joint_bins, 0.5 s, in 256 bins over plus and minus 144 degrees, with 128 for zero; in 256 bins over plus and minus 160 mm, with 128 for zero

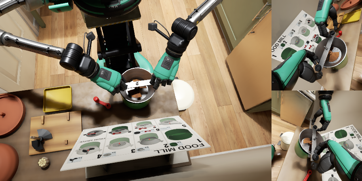R joints 122 54 -108 119 102 -48 -1, 449 -68 139, 0 0 -100, 46 89 0, 32, tips 15 23 124, 24 70 125, 7 71 125, -10 41 66, -21 39 59. L joints 129 59 -116 123 89 -49 23, 464 110 140, 0 2 -100, -73 68 1, 32, tips 15 -23 125, 24 -70 125, 6 -70 126, -10 -40 66, -21 -39 59. Torso joints 218. Base. Camera 736 -51 800, -35 9 -93, 24 97 0

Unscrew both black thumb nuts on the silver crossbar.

135 120 124 136 103 114 191 85 128 128 128 128 128 128 128 128 128 128 127 128 128 128 128 117 123 138 111 159 115 68 86 128 128 128 128 128 128 128 128 128 128 128 128 128 128 128 127 128 128 128
